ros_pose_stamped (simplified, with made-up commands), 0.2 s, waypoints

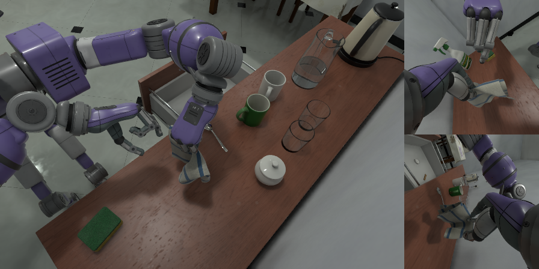R 478 231 1062, 66 22 -72, -7 97 24, 27, tips 15 18 124, 15 76 125, 7 44 74, -10 40 66. L 539 301 1036, 10 5 -99, -21 98 3, 0, tips 12 -35 124, 17 -49 125, 6 -45 63, -10 -43 56. Camera 728 101 1545, -32 41 -85, 70 71 8
right_pose: {position: {x: 0.4782, y: 0.2311, z: 1.0625}, orientation: {x: 0.012, y: 0.927, z: 0.126, w: 0.353}}
right_gripper: {position: 0.0274}
right_thumb: {thumb_x: 0.0150, thumb_y: 0.0175, thumb_z: 0.1242}
right_index: {index_x: 0.0151, index_y: 0.0760, index_z: 0.1253}
right_middle: {middle_x: 0.0066, middle_y: 0.0437, middle_z: 0.0743}
right_ring: {ring_x: -0.0099, ring_y: 0.0400, ring_z: 0.0663}
left_pose: {position: {x: 0.5389, y: 0.3013, z: 1.0360}, orientation: {x: -0.106, y: 0.993, z: 0.021, w: 0.054}}
left_gripper: {position: 0.0000}
left_thumb: {thumb_x: 0.0122, thumb_y: -0.0349, thumb_z: 0.1244}
left_index: {index_x: 0.0171, index_y: -0.0495, index_z: 0.1251}
left_middle: {middle_x: 0.0065, middle_y: -0.0450, middle_z: 0.0626}
left_ring: {ring_x: -0.0104, ring_y: -0.0429, ring_z: 0.0555}

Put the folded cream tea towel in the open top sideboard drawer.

right_pose: {position: {x: 0.4765, y: 0.2623, z: 1.0708}, orientation: {x: -0.067, y: 0.902, z: 0.160, w: 0.394}}
right_thumb: {thumb_x: 0.0151, thumb_y: 0.0178, thumb_z: 0.1242}
right_index: {index_x: 0.0151, index_y: 0.0755, index_z: 0.1253}
right_middle: {middle_x: 0.0065, middle_y: 0.0435, middle_z: 0.0735}
right_ring: {ring_x: -0.0099, ring_y: 0.0402, ring_z: 0.0657}
left_pose: {position: {x: 0.5598, y: 0.2888, z: 1.0364}, orientation: {x: -0.004, y: 0.998, z: 0.027, w: 0.053}}
left_thumb: {thumb_x: 0.0169, thumb_y: -0.0507, thumb_z: 0.1190}
left_index: {index_x: 0.0199, index_y: -0.0345, index_z: 0.1187}
left_middle: {middle_x: 0.0064, middle_y: -0.0443, middle_z: 0.0635}
left_ring: {ring_x: -0.0103, ring_y: -0.0421, ring_z: 0.0560}
